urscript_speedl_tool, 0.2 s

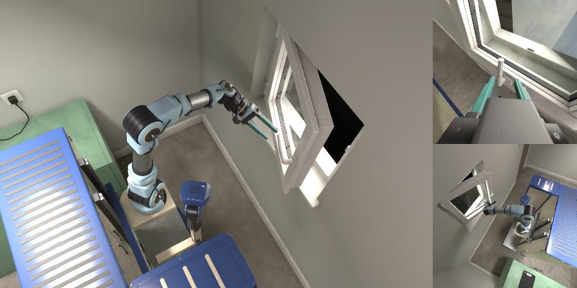R 225 1264 728, 76 50 -43, 58 -81 7, 42. Camera 2576, 1 88 47, 100 -1 0

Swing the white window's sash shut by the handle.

speedl(in_tool([0.027, -0.030, 0.094, 0.00, 0.00, 0.00]), a=5)
rq_move(128)
